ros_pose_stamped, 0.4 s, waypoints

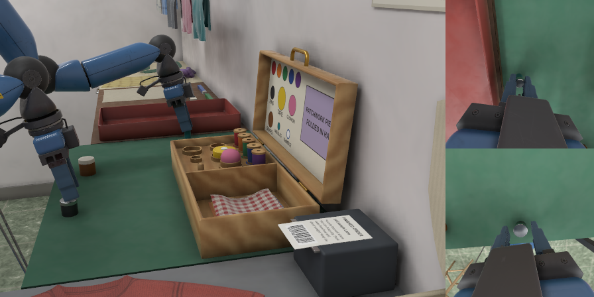R 321 -120 814, 21 2 -98, 8 -100 0, 47. L 599 307 802, 24 -5 -97, -21 -98 0, 18. Base. Camera 453 -1056 1177, 17 94 -31, 98 -19 -3
right_pose: {position: {x: 0.3212, y: -0.1201, z: 0.8144}, orientation: {x: -0.993, y: -0.042, z: -0.107, w: 0.005}}
right_gripper: {position: 0.0469}
left_pose: {position: {x: 0.5987, y: 0.3066, z: 0.8024}, orientation: {x: 0.987, y: -0.105, z: 0.121, w: 0.012}}
left_gripper: {position: 0.0181}
base: {forward: 0.0000, left: 0.0000, turn_left: 0.000}

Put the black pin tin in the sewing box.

right_pose: {position: {x: 0.3132, y: -0.1197, z: 0.7930}, orientation: {x: -0.993, y: -0.042, z: -0.107, w: 0.005}}
left_pose: {position: {x: 0.5989, y: 0.3066, z: 0.8021}, orientation: {x: 0.987, y: -0.105, z: 0.121, w: 0.012}}
left_gripper: {position: 0.0000}
base: {forward: 0.0002, left: 0.0000, turn_left: 0.000}
